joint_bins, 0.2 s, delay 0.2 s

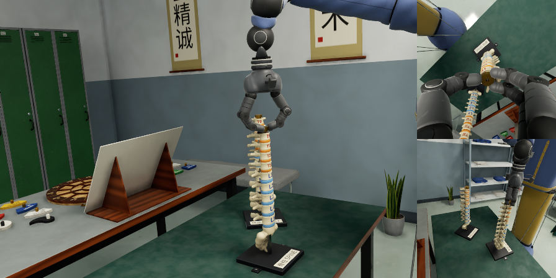R joints 110 6 -103 112 -73 14 163, 591 154 408, 0 0 -100, 85 53 0, 13, tips 0 -20 158, 15 15 160, -15 16 160. Torso joints 795. Base. Camera 304 1236 596, 39 -90 -18, -92 -38 -7

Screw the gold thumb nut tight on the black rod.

129 128 127 128 129 128 113 26 128 125 129 128 132 129 128 131 129 128 128 128 128
